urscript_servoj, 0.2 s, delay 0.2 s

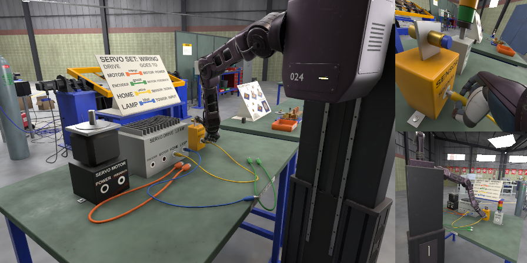R joints -28 77 -77 66 25 -25 -124, -95 -655 44, 19 -42 -89, -94 -35 -4, 5, tips 15 26 90, 15 50 91, 6 38 53, -8 34 48, -18 35 43. Torso joints 868. Base. Camera 641 298 471, -56 -78 -29, -81 58 -1
servoj([-0.4967, 1.3487, -1.3394, 1.1591, 0.4288, -0.4341, -2.1691])
rq_move(239)
set_thumb([0.015, 0.026, 0.090])
set_index([0.015, 0.050, 0.091])
set_middle([0.006, 0.038, 0.053])
set_ring([-0.008, 0.034, 0.048])
set_little([-0.018, 0.035, 0.043])
set_torso([0.868])
set_base([0.000, 0.000, 0.0000])

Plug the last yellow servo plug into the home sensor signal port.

servoj([-0.4252, 1.3484, -1.3848, 1.1001, 0.6390, -0.3903, -2.3472])
rq_move(255)
set_thumb([0.018, 0.048, 0.077])
set_index([0.020, 0.029, 0.077])
set_middle([0.006, 0.037, 0.052])
set_ring([-0.009, 0.035, 0.047])
set_little([-0.018, 0.034, 0.043])
set_base([0.000, 0.000, -0.0003])
